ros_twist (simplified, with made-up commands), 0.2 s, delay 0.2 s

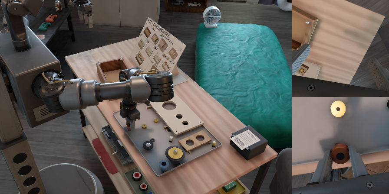R 383 -260 848, 0 0 -100, -7 -100 0, 31. L 503 383 1103, 0 0 -100, 0 100 0, 110. Base. Camera -167 -1147 1892, 45 62 -64, 81 -58 1

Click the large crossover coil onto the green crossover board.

right_twist: {linear: {x: 0.000, y: 0.000, z: 0.000}, angular: {x: 0.00, y: 0.00, z: 0.00}}
right_gripper: {position: 0.000}
left_twist: {linear: {x: 0.000, y: 0.000, z: 0.000}, angular: {x: 0.00, y: 0.00, z: 0.00}}
left_gripper: {position: 0.110}
cmd_vel: {linear: {x: 0.000, y: 0.000}, angular: {z: 0.00}}
